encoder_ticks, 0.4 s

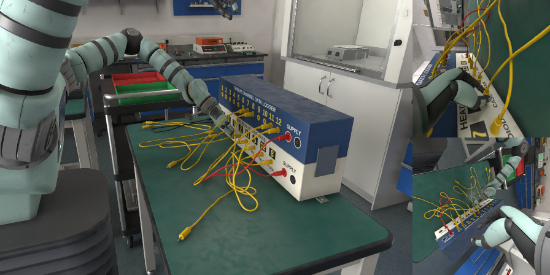R joints 169 50 -127 75 -56 89 91, 503 -98 452, 45 -38 -80, 0 90 -43, 9, tips 13 24 104, 13 54 105, 5 37 63. L joints 110 62 -118 96 3 4 47, 629 142 55, 63 -3 -77, -1 100 -5, 0, tips 13 -31 104, 13 -50 105, 6 -37 52. Torso joints 176. Base. Camera 218 -733 458, 31 87 -39, 94 -34 -1
3969,2612,604,2906,1407,3056,3079,9,13,24,104,13,54,105,5,37,63,3297,2752,707,3137,2078,2099,2586,0,13,-31,104,13,-50,105,6,-37,52,176,0,0,2048

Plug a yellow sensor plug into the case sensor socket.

3966,2610,604,2903,1407,3056,3077,9,13,24,104,12,55,105,5,37,63,3291,2743,711,3114,2075,2112,2582,0,14,-46,98,16,-36,99,6,-37,52,176,0,0,2048
